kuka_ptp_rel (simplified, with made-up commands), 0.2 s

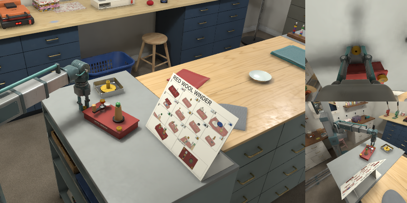R joints 48 90 104 104 0 -90 -80, 497 -495 18, 0 0 -100, 53 -85 0, 24. Torso joints 635. Base. Camera -911 -515 986, 80 -20 -56, -22 -98 4

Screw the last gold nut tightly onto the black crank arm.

PTP_REL {A1 0.08, A2 1.20, A3 -0.2, A4 -0.2, A5 0.00, A6 -1.20, A7 -0.08}
GRIP(14.9)
